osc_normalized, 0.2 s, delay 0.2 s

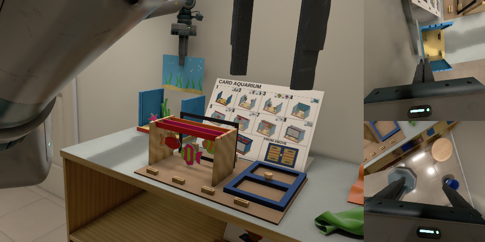R 419 -384 384, 0 -1 -100, 0 -100 1, 128. L 659 578 314, 0 0 -100, -83 -55 0, 2. Base. Camera 174 -728 423, 34 90 -26, 94 -34 5

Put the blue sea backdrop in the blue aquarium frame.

[0.000, 0.000, 0.000, 0.000, 0.000, 0.000, -1.00, 0.000, 0.001, -0.015, 0.000, 0.000, 0.000, 1.00, 0.000, 0.000, 0.000]
